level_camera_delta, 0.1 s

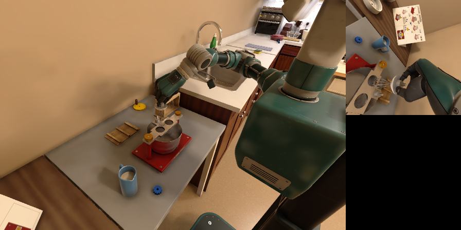R -21 353 577, -35 89 30, -66 0 -75, 8, tips 17 29 124, 17 61 126, 6 45 63, -10 43 56, -22 42 51. Base. Camera 627, 4 58 81, 100 -7 0

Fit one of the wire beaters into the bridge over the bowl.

R500507495500500500492t502520493i502480492m500500500r500500500l501499501 B500500500
